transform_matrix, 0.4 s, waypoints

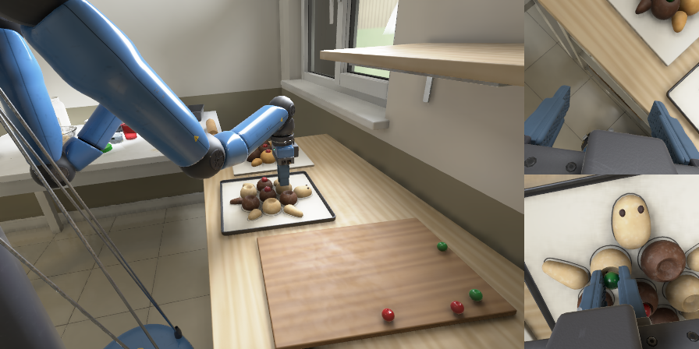R 596 -99 49, 0 0 -100, -55 -84 0, 19. L 438 252 173, 52 5 -85, 10 -100 0, 94. Base. Camera 12 -675 459, 59 68 -43, 74 -67 -6
right matrix: 0.835 -0.550 0.002 0.596 -0.550 -0.835 0.001 -0.099 0.001 -0.001 -1.000 0.049; gripper: 0.019
left matrix: 0.848 0.097 0.521 0.438 0.083 -0.995 0.050 0.252 0.523 0.001 -0.852 0.173; gripper: 0.094
base: 0.000 0.000 0.000

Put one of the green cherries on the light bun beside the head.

right matrix: 0.835 -0.550 0.002 0.597 -0.550 -0.835 0.001 -0.099 0.001 -0.002 -1.000 0.048; gripper: 0.034
left matrix: 0.848 0.097 0.520 0.438 0.083 -0.995 0.050 0.252 0.523 0.001 -0.853 0.173
